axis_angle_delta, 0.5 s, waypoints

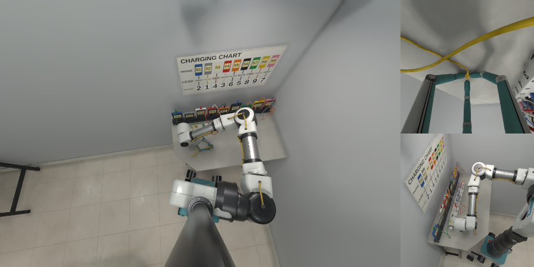R 348 -1 15, -1 -62 -79, 86 -41 31, 14, tips 0 -13 199, 12 8 199, -12 7 199. Base. Camera 37 9 1078, 35 7 -93, 20 -98 0

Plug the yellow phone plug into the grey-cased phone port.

position: 0.1 0.0 -0.2; rotation: 0.90 0.15 0.41 0.4; gripper: 0.0; thumb: 0.0 0.6 -0.2; index: -0.9 -0.6 -0.4; middle: 1.1 -0.6 -0.4
base: 0.0 0.0 0.0
